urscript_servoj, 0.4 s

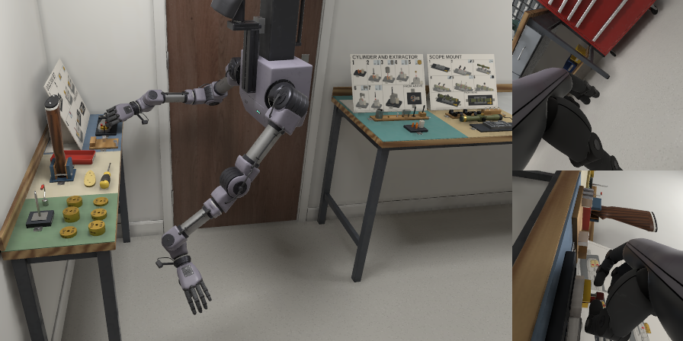R joints 1 53 99 95 -21 -102, 600 -478 824, 88 -23 -42, 37 88 29, 9, tips 15 30 108, 22 63 109, 5 43 74, -11 40 66, -27 38 60. L joints 32 3 25 127 76 -77, 449 371 451, -22 27 -94, -7 -96 -26, 96, tips 15 12 123, 26 -105 124, 5 -106 125, -16 -106 122, -40 -102 103. Torso joints 295. Base. Camera 801 1539 1655, -39 -79 -47, -91 41 6
servoj([0.0249, 0.9276, 1.7203, 1.6589, -0.3617, -1.7868]) # right
rq_move(232) # right
set_thumb([0.015, 0.030, 0.108]) # right
set_index([0.022, 0.063, 0.109]) # right
set_middle([0.005, 0.043, 0.074]) # right
set_ring([-0.011, 0.040, 0.066]) # right
set_little([-0.027, 0.038, 0.060]) # right
servoj([0.5662, 0.0510, 0.4433, 2.2245, 1.3301, -1.3422]) # left
rq_move(0) # left
set_thumb([0.015, 0.012, 0.123]) # left
set_index([0.026, -0.105, 0.124]) # left
set_middle([0.005, -0.106, 0.125]) # left
set_ring([-0.016, -0.106, 0.122]) # left
set_little([-0.040, -0.102, 0.103]) # left
set_torso([0.295])
set_base([0.000, 0.000, 0.0000])

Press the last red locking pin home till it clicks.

servoj([0.1207, 0.8918, 1.7620, 1.3437, -0.6032, -1.4957]) # right
set_little([-0.027, 0.037, 0.060]) # right
servoj([0.5680, 0.0521, 0.4409, 2.2245, 1.3290, -1.3422]) # left
